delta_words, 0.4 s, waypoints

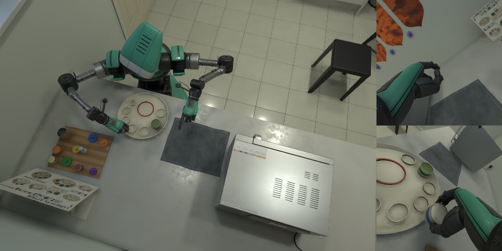R -419 1430 540, 0 100 0, 97 0 -25, 47, tips 15 15 124, 24 78 125, 6 78 125, -10 42 56, -22 42 51. L -22 1285 521, -14 88 -45, 26 47 85, 0, tips 33 -78 95, 29 -110 121, 5 -40 64, -10 -38 59, -22 -38 54. Base. Camera 1522, 0 93 36, 100 0 0

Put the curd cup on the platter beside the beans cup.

R right 99 down 3 away 5 cw 1 close 15t502527494i499486498m500486497r500499501l501499501 L right 0t500500501i500500500m500500500r500500500l500500500 B500500500
